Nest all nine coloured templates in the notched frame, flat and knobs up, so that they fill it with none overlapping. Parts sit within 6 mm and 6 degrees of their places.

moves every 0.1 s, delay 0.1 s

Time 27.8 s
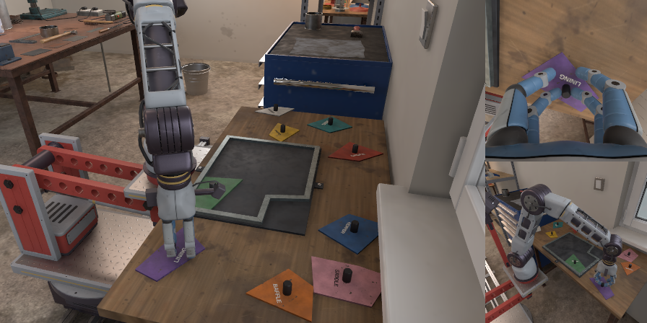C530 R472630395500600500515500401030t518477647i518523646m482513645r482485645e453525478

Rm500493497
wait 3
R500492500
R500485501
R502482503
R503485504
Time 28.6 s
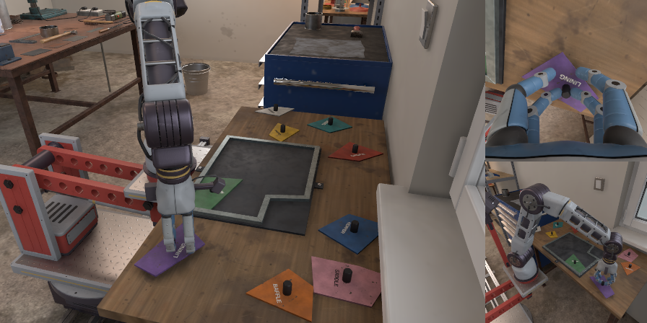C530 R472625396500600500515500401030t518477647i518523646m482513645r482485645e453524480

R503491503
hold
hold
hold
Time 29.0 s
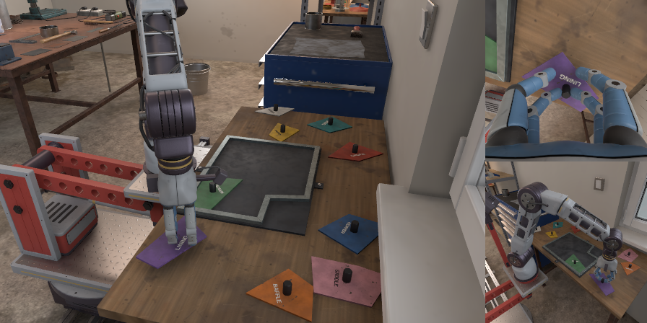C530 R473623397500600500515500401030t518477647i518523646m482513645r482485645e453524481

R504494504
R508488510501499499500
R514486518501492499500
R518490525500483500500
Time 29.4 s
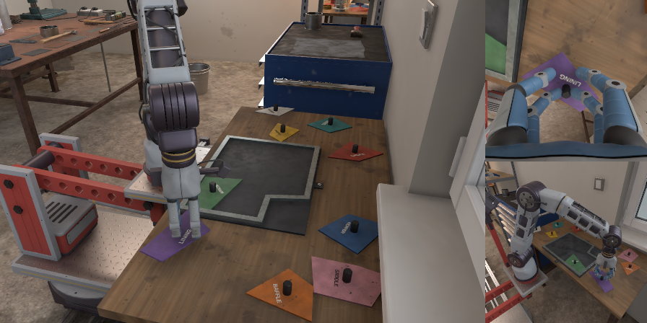C530 R476619401501600501519500402030t518477647i518523646m482513645r482485645e453522485

R522493532500474500500
R524497536500467500500
R525499538500463500500
R524499539500461500500
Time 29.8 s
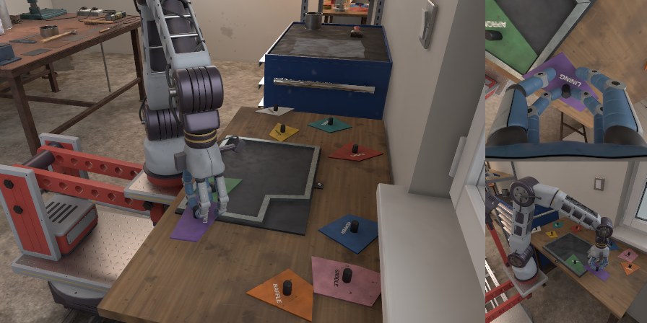C530 R486618415500600500560500420030t518477647i518523646m482513645r482485645e454518496

R523499538501461499500
R523499538501461499500
R523499537501460499500
R523499536500460500500
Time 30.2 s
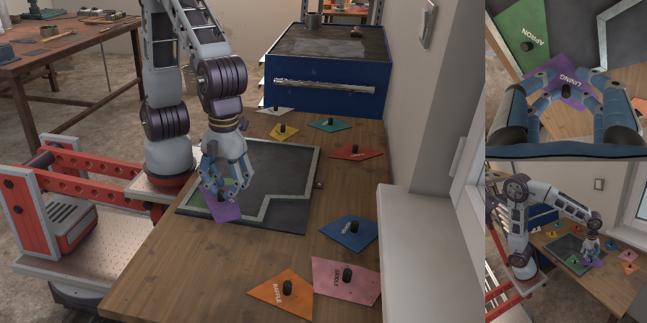C530 R496617431500600500594500465030t518477647i518523646m482513645r482485645e453516505

R523499535500460500500
R522499535501461499500
R522499534501461499500
R522499533500460500500
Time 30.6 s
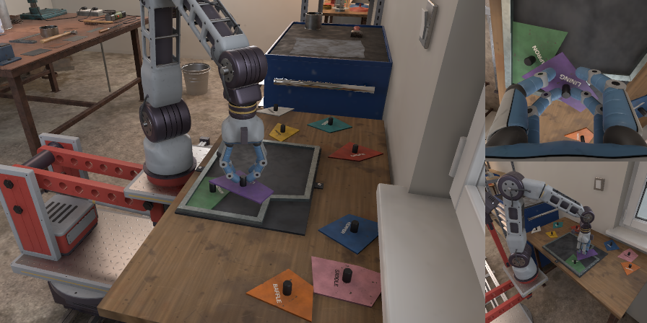C530 R505617445500600500598500521030t518477647i518523646m482513645r482485645e452515512

R523499531500460500500
R523499531501460499500
R524500530501461499500
R524499530500461499500
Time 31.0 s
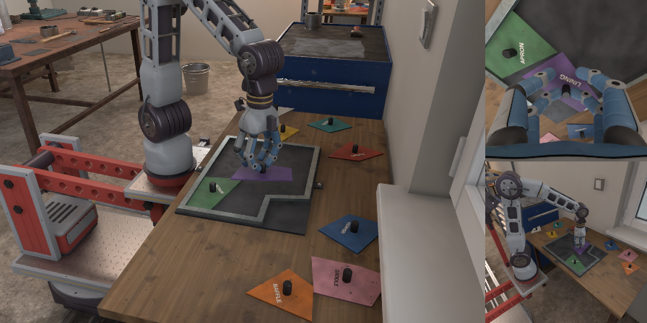C530 R515617459500600500570500571030t518477647i518523646m482513645r482485645e452514516

R525499529500460500500
R526499529501460500500
R527500528501461499500
R527499527501461499500
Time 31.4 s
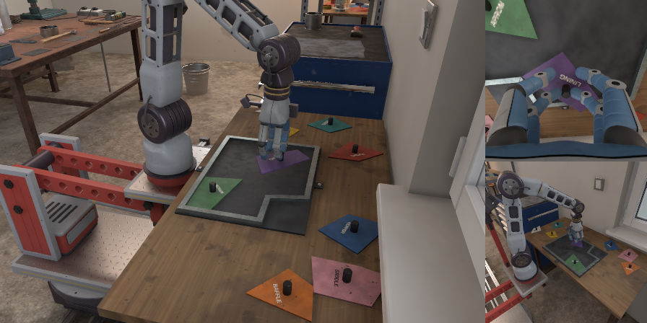C530 R525617471500600500520500598030t518477647i518523646m482513645r482485645e454515517

R526500526500462499500
R525502525500465500500
R522506521501471499500
R518511517501477499500
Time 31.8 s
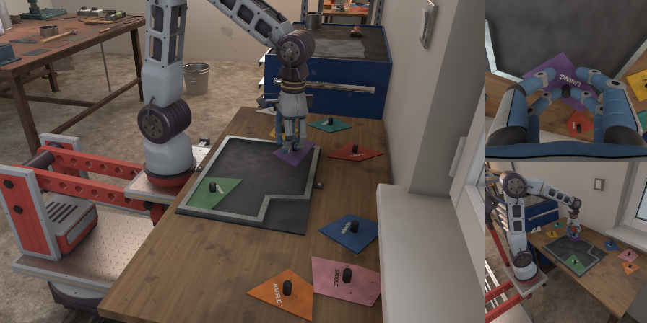C530 R536618481500600500470500595030t518477647i518523646m482513645r482485645e458515517

R511514510500486499500
R505515505500493500500
R501510501
hold
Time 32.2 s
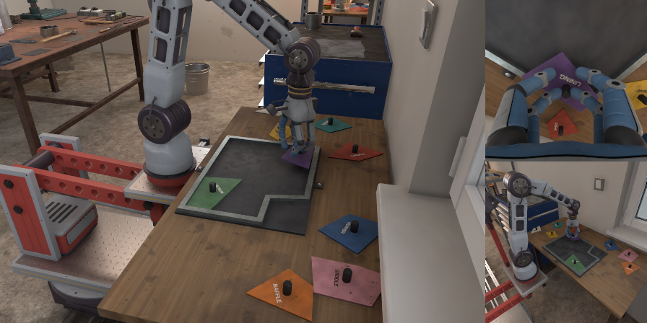C530 R539624484500600500457500590030t518477647i518523646m482513645r482485645e463516516

hold
R498503500
R497506501
R498509501500499500500
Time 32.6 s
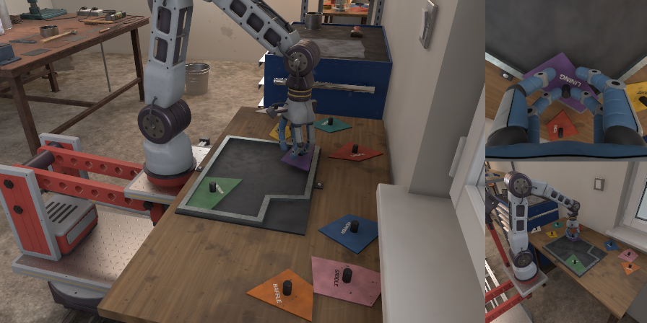C530 R538625484500600500458500591030t518477647i518523646m482513645r482485645e463516516

R499510500
R500509500
R500505500
R502502501
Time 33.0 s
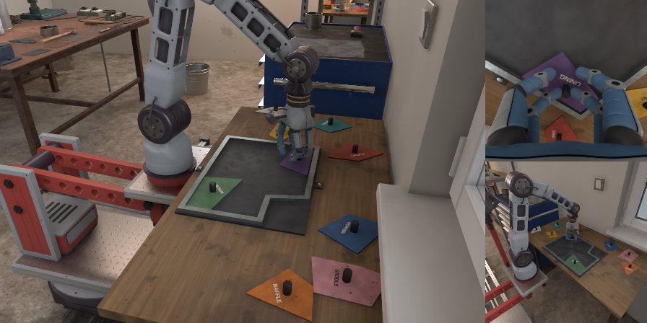C530 R538628484500600500457500590030t518477647i518523646m482513645r482486645e464516515

R503501501
hold
R501500501
hold
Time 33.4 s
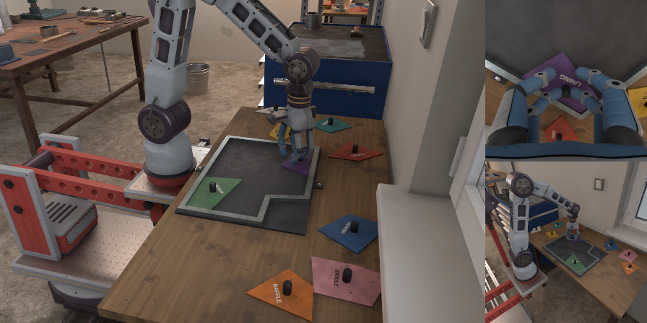C530 R539628484500600500457500590030t518477647i518523646m482513644r482486645e465516515

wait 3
Rm500497499r500504499
Rm500499500r500501500
Rt500499500i500501500m500501500r500499500
R500500500
R500499500t500498500i500502500m500501500r500499500
R500497500t500498500i500502500m500501500r500499500
R500491500t500495500i500505500m500505500r500494500
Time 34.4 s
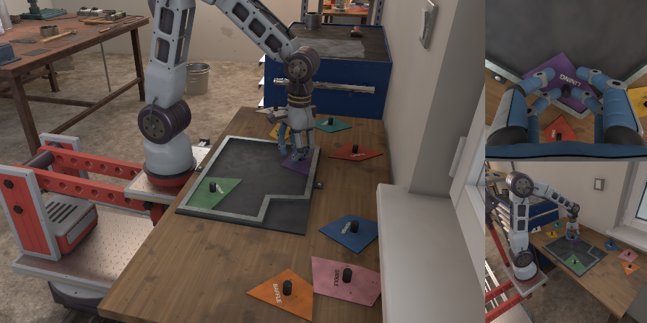C530 R539628485500600500457500590033t518475647i518524647m482515645r482484645e464516516

R501485501t500496500m500510501r500490501
R505480509t500498500m500510501r500491501
R511480519i500501500m500508501r500493501
R519486534500499500500
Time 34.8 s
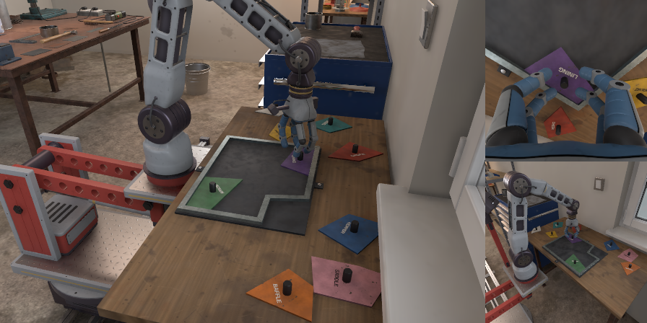C530 R541620488500600500457500590041t518471647i518528647m482525646r482474646e462516518

R526494547
R531499555500499500500
R532501558500499500500
R532500559500498500500
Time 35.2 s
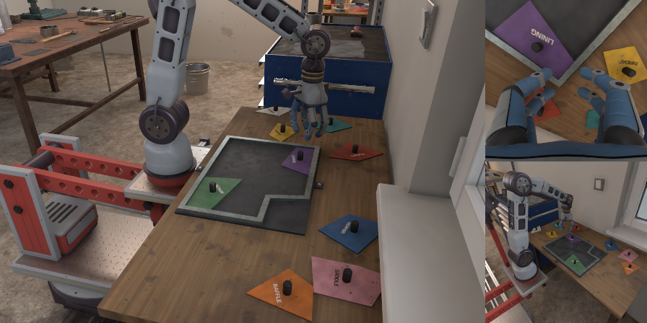C530 R553619510500600499455501589041t518471647i518528647m482527646r482472646e468517521

R532500559
R532501557501499499500
R530503553501499499500
R525505545
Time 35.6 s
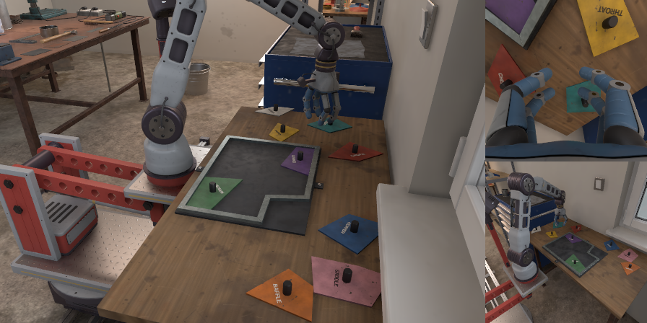C530 R565619534500600499454501589041t518471647i518528647m482527646r482472646e479520528

R520507536501499500500
R514507525
R510506517
R505503509
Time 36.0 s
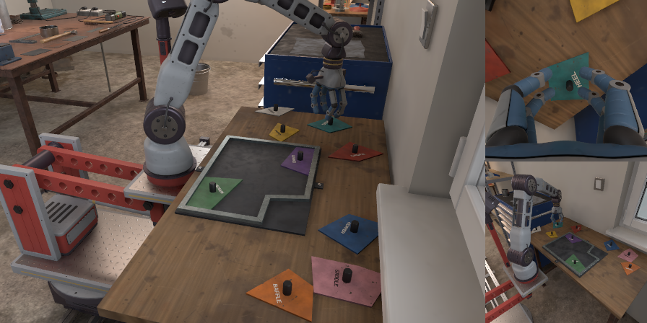C530 R572622545500600500453500588041t518471647i518528647m482527646r482472646e486523532

hold
hold
hold
R499508500t500504500i500496500m500498501r500503500
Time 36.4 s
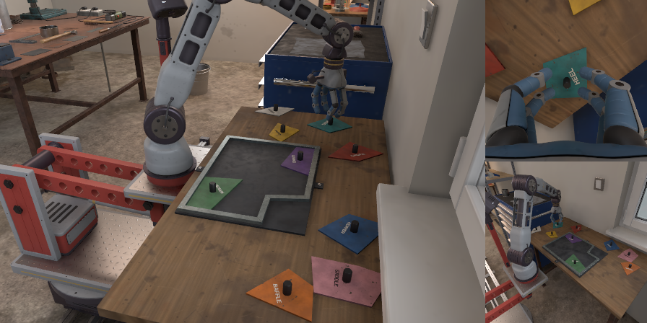C530 R572622546500600500453500588041t518471647i518528647m482527646r482472646e486523532

R499516501t500506500i500495500m500496501r500505500
R499519501i500495500
R500515500t500503499i500497499m500497499
R500509500t500507498i500490498m500490497r500509498
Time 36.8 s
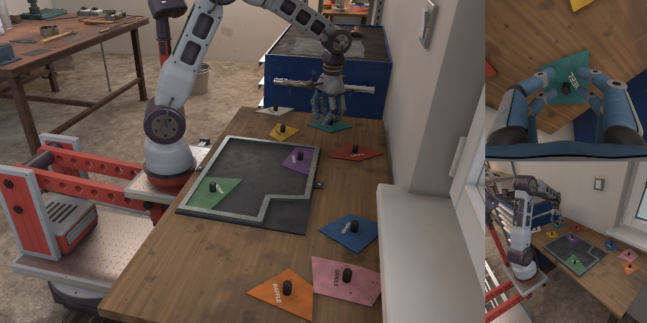C530 R572629546500600500453500588030t518477647i518523646m482524647r482477646e488525533

Rt500502500i500498500m500498500r500501500
R500500500t500504499i500494499m500494499r500506498
Rt500497501i500504501m500503501r500497501
Rt500496501i500504501m500497501r500503501
Rm500493498r500506499
